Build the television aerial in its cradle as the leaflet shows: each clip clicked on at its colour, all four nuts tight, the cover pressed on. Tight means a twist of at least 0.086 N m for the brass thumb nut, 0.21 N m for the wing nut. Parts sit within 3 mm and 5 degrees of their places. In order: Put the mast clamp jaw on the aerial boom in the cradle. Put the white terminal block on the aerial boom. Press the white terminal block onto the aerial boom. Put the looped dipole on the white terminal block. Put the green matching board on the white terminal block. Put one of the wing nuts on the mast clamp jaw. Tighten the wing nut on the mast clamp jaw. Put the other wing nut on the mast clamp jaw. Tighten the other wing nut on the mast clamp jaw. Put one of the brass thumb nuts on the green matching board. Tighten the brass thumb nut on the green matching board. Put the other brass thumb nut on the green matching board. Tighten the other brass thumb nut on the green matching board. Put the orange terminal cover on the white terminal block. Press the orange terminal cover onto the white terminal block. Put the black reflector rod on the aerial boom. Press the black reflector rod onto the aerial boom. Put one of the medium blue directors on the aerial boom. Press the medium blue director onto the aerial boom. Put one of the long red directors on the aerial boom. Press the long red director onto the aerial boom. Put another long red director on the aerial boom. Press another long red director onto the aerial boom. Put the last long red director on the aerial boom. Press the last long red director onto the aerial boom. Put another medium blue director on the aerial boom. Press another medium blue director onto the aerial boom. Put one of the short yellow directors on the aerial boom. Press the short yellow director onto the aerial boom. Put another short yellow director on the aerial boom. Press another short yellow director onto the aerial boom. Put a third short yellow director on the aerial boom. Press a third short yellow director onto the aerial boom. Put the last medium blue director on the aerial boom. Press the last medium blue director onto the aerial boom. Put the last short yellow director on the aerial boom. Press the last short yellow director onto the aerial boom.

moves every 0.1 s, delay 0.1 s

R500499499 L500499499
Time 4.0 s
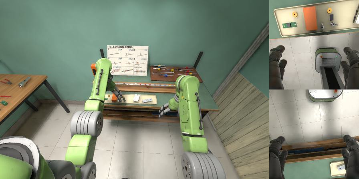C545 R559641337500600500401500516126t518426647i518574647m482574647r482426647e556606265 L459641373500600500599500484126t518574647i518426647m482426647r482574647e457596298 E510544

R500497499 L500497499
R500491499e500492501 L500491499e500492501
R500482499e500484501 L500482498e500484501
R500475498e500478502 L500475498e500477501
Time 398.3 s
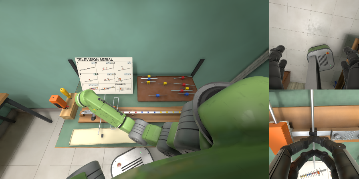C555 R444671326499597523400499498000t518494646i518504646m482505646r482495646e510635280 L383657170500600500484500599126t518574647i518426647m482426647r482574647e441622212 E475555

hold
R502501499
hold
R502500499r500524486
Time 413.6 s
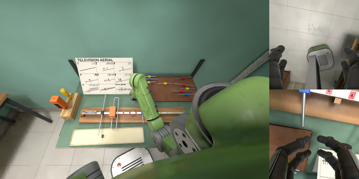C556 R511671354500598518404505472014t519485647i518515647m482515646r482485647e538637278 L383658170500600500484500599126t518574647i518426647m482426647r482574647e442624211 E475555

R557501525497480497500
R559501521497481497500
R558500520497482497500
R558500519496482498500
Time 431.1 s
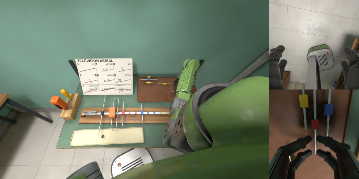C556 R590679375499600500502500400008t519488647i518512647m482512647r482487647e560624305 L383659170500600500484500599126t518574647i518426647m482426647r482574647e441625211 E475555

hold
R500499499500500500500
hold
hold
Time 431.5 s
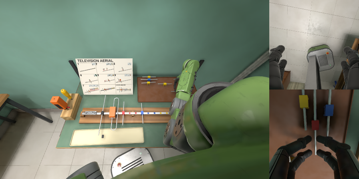C556 R590679375500600500502500400008t519488647i518512647m482512647r482487647e560624305 L383659170500600500484500599126t518574647i518426647m482426647r482574647e441625212 E475555

hold
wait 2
R499499498
hold
hold
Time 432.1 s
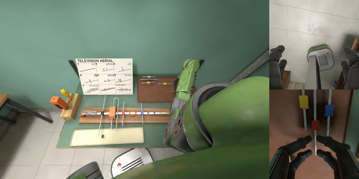C556 R590679375500600500502500400008t519488647i518512647m482512647r482487647e560624304 L383659170500600500484500599126t518574647i518426647m482426647r482574647e441625211 E475555

hold
R500501499497500500500t500498500i500502500m500502500r500499500
R500502499494500500500
R500505499491500500500m500501500
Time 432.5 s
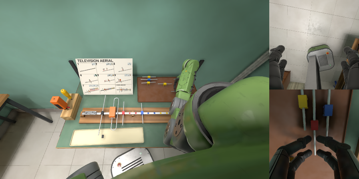C556 R590680375500600497502497400010t519487647i518513647m482513647r482487647e560624305 L383659170500600500484500599126t518574647i518426647m482426647r482574647e441625212 E475555

R501507499491500499500
R500512499494500499500
R500515499
R500510499
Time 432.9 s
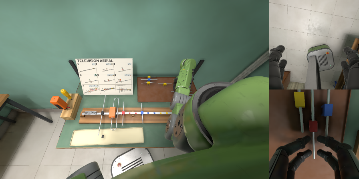C556 R590685374501599486502486401012t519486647i518514647m482514647r482486647e561621311 L383659170500600500484500599126t518574647i518426647m482426647r482574647e441625211 E475555

hold
R500499498500500500500
hold
hold
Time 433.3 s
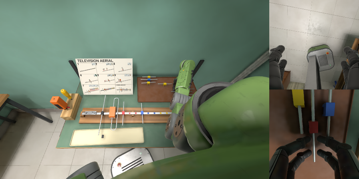C556 R590686374500599486502486401012t519486647i518514647m482514647r482486647e562621311 L383659170500600500484500599126t518574647i518426647m482426647r482574647e441625211 E475555

Rt500503500i500497500m500497500r500503500
R500499500t500506500i500495500m500495500r500506500
Ri500495500m500495500
R500498499t500506500i500494500m500495500r500506500
Rt500501499i500498499m500498499r500502499
Rt500505497i500492496m500492496r500508496
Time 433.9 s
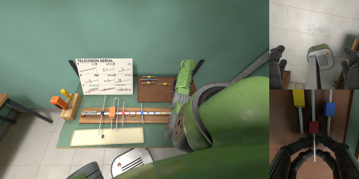C556 R590685374501599486502486401004t519491647i518510647m482510647r482491647e561621311 L383659170500600500484500599126t518574647i518426647m482426647r482574647e441625211 E475555

Rt500509495i500486493m500486493r500514493
Rt500512494i500483492m500483492r500517491
hold
Rr500516492
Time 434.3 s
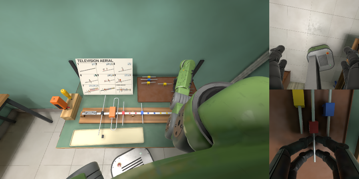C556 R590685374500599486502486401001t519492646i518509646m482509646r482492646e562621311 L383659170500600500484500599126t518574647i518426647m482426647r482574647e441625211 E475555

hold
hold
R498490499500501500500
R494480499501503500500
R482473498501509500500
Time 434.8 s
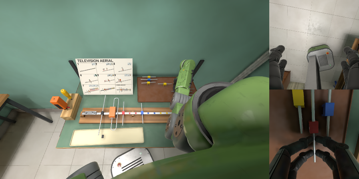C556 R590683374500599486501486401001t519492646i518509646m482509646r482492646e561620311 L383659170500600500484500599126t518574647i518426647m482426647r482574647e441625211 E475555

R467472496501515500500
R454479495501521499500
R446488495501525499500
R442494493501527500500
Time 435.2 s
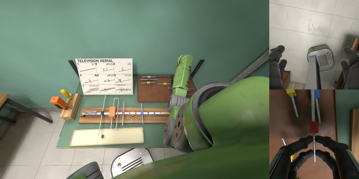C556 R578674373499599489481489402001t519492646i518509646m482509646r482492646e556621307 L383659170500600500484500599126t518574647i518426647m482426647r482574647e441625211 E475555

R442496490501528501500
R443497487501527501500e481510481
R444497484500527501500e482505479
R445497480500526502500
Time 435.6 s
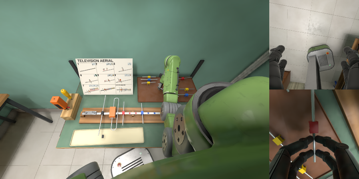C556 R554672369496600492445491417001t519492646i518509646m482509646r482492646e547626300 L383660170500600500484500599126t518574647i518426647m482426647r482574647e441625211 E475555

R446497476500525502500
R447497473500525502500
R448497470499524502500
R451498468499523502500
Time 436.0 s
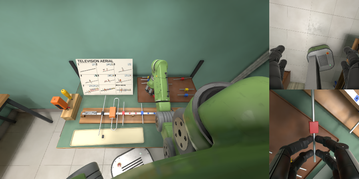C556 R528671359492600496417491446001t519492646i518509646m482509646r482492646e540632287 L383660170500600500484500599126t518574647i518426647m482426647r482574647e441626212 E475555

R453498465499523502500
R455498464499522502500
R455498464499521503500
R457500465498520503500
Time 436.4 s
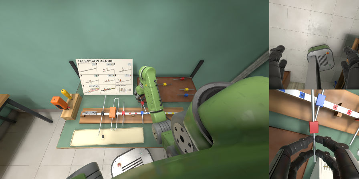C556 R508670344489599499404489475001t519492646i518509646m482509646r482492646e538637277 L383660170500600500484500599126t518574647i518426647m482426647r482574647e441626212 E475555

R462504469498518503500
R474510479499513502500
R486513488499507501500
R494509495
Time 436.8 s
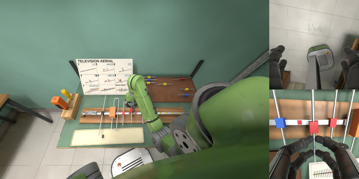C555 R495672334487599501401487497001t519492646i518509646m482509646r482492646e538643273 L383661170500600500484500599126t518574647i518426647m482426647r482574647e441626212 E475555

hold
R501500500500500501500
hold
hold
